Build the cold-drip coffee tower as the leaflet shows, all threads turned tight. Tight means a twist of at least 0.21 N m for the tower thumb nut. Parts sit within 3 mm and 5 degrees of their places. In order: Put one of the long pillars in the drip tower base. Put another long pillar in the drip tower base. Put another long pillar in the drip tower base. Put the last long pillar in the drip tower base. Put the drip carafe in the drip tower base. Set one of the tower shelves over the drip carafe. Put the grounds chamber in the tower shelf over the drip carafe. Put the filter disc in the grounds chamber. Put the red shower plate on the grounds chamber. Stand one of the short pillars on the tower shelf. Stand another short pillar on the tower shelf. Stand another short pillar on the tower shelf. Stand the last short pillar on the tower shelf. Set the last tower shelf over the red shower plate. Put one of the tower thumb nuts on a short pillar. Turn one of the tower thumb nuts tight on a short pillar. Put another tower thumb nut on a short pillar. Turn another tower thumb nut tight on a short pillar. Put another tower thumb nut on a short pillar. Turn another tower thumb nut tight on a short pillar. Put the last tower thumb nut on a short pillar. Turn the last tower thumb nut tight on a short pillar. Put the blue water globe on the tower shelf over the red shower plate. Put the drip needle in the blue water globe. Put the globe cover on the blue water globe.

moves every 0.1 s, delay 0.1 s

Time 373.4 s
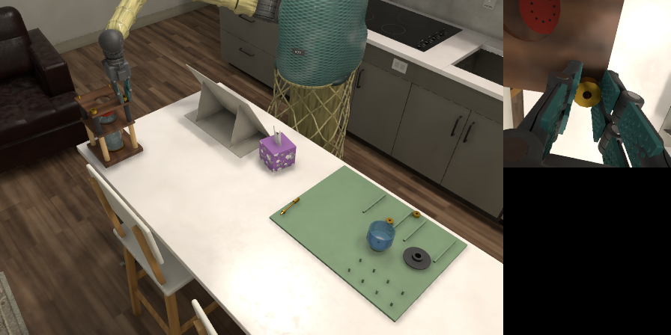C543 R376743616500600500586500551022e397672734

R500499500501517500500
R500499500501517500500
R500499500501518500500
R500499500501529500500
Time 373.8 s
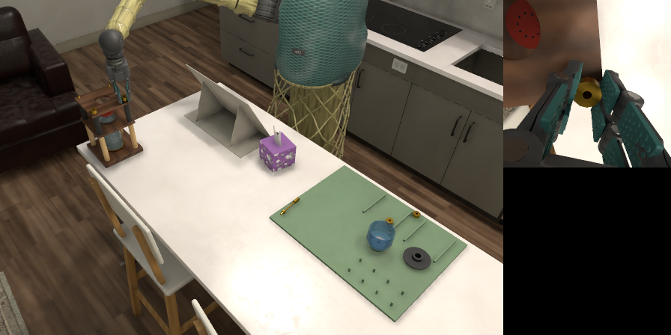C543 R376743616500600500597500526022e397670734

R500499500501543500500
R500499500501550500500
R500499500501551500500
R500499500501551500500e502495498
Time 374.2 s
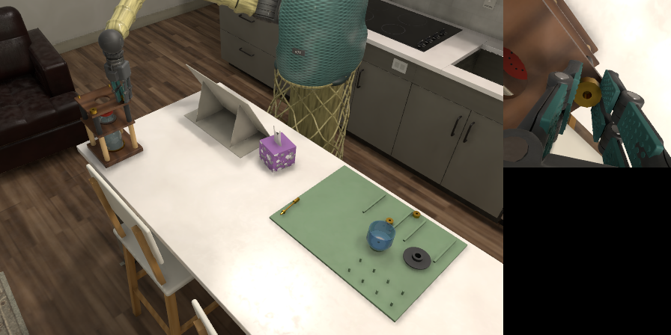C543 R377743616500600501595500467022e398668734

R500499500501552500500
R500499500501552500500
R500499500501552500500
R500498500501552500500
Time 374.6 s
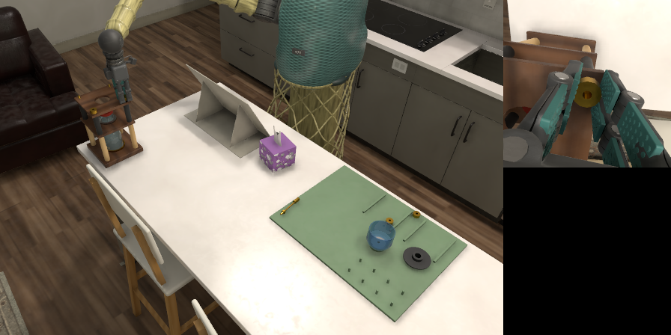C543 R377743616501600500544500410022e399665733

R500498500501551500500
R500498500501551500500
R500498500501552500500
R500498500501552500500
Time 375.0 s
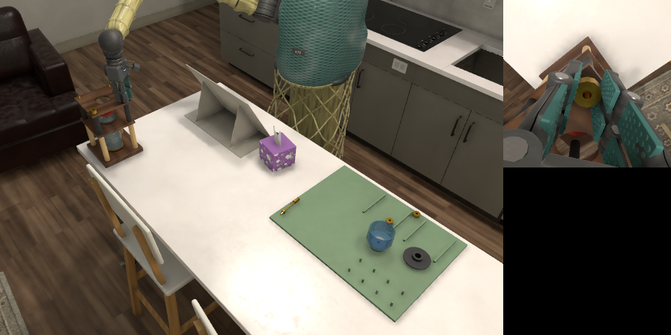C543 R377743616501600500467500406022e401661732

R500498500501552500500e505490495
R500498500501552500500
R500498500501550500500
R499498500501534500500
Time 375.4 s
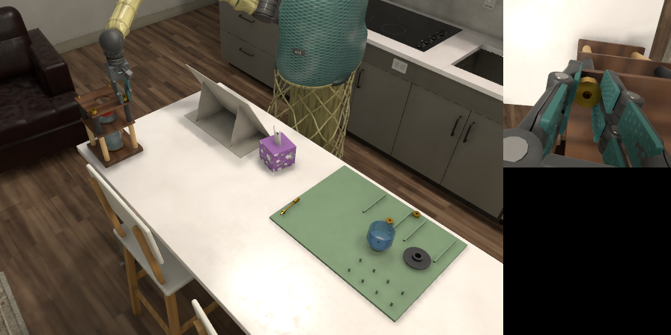C543 R377743616500600499409500458022e403656731

R500498500501513500500
hold
R499498500501500500500
R501499500500500500500
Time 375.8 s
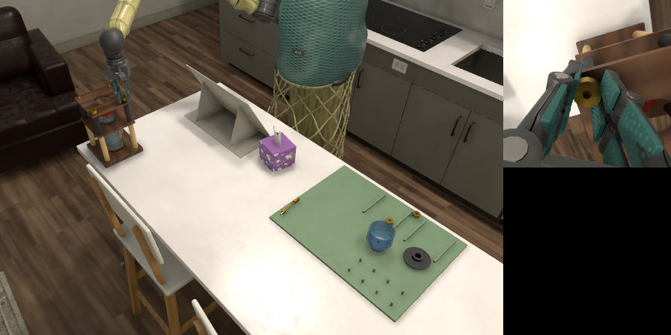C543 R377744616500600500401500487022e405653730

hold
hold
hold
R500499500500499500512
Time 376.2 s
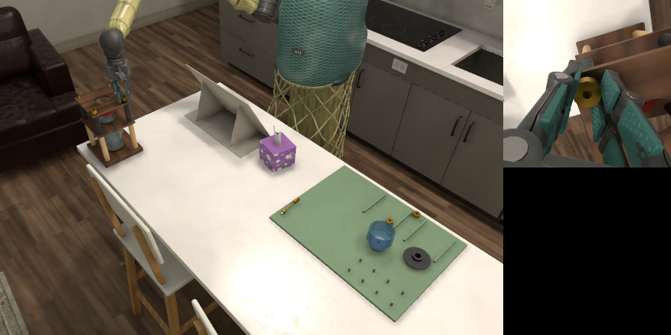C543 R377744616500600499401500487022e405653730

hold
R500498499501499500500
R500499499501499500500
R501499499500495500500
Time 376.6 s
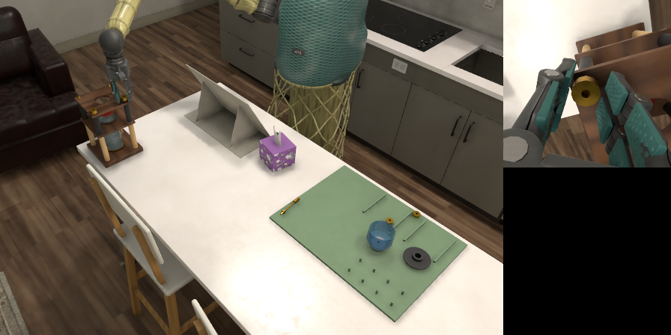C543 R376743616500600500401500486035e405653729

R502499500500477500500
R501499501500459500500
R500500501500451500500
R501500500500450500500
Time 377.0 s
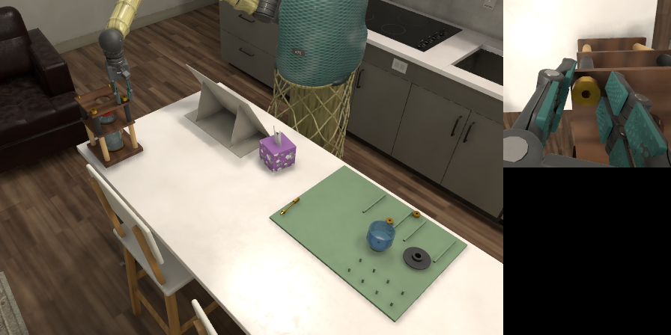C543 R376743616500600500411500454035e404656730

R501500499499450500500
R501499500499449500500
R501499501500449500500
R501500500500449500500
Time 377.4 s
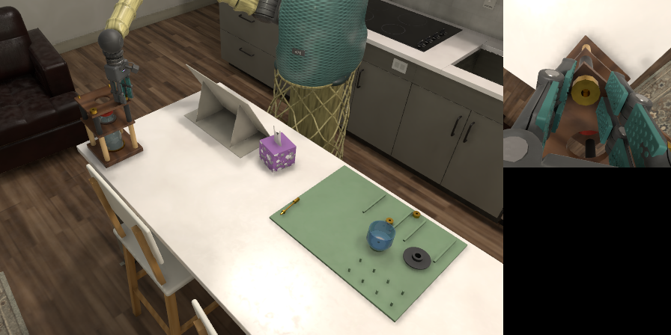C543 R376743616500600500468500405035e401660732

R501499499500450500500
R501499500500450500500
R502499500500449499500
R501499500499449499500
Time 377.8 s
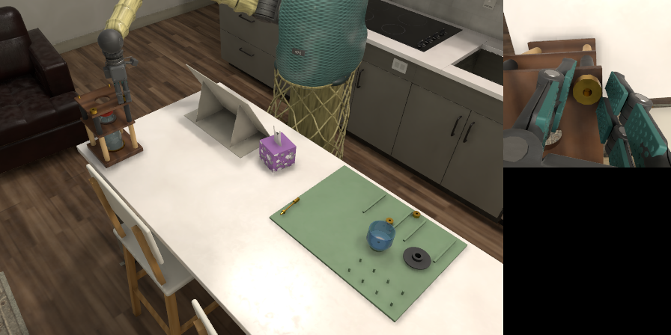C543 R376743616500600501544500410035e400664733

R501500500499450500500
R501500500500450500500
R501499500500449500500
R501499499499449500500
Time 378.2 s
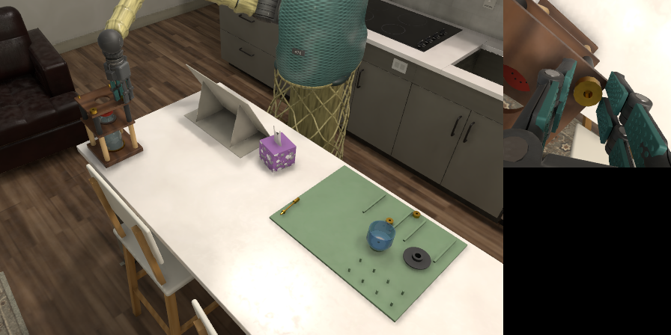C543 R376743616501600501594500467034e398668733

R501500500499449500500
R501499500500449500500
R501499500500450500500
R501499500500450500500
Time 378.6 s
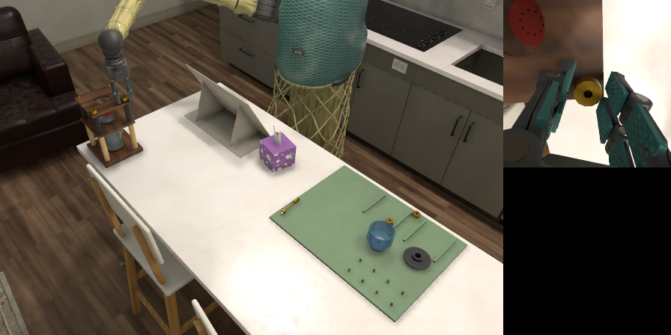C543 R376743616500600501590499543034e397671734

R501500501500449500500
R501499500499449499500
R501499499499450499500
R501500500500450500500
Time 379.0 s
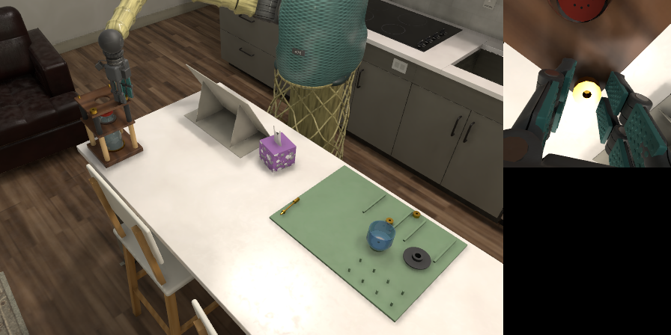C543 R376743616500600501534499594035e397673734

R501499500500449501500
R501499500499449500500e498507503
R502499500500449500500
R501500500500450500500
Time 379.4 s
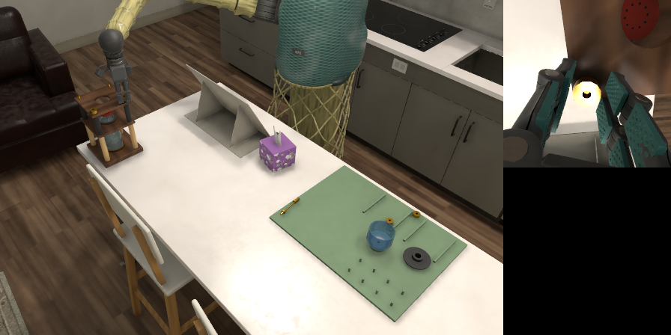C543 R376742616500600500459499591034e396676735

R501499499500450500500
R501499500500465500500
R501499500500486500500
hold
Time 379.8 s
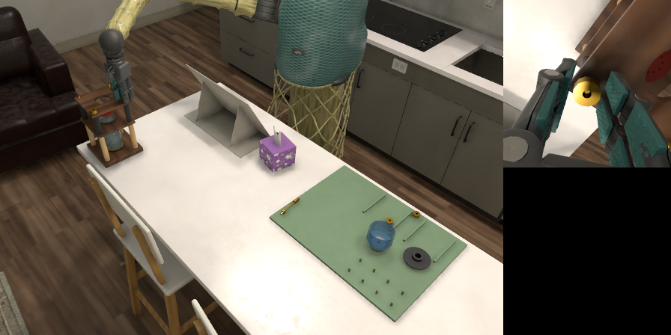C543 R376743616499600501411499545034e395677735

R501499500500500500466
hold
hold
hold
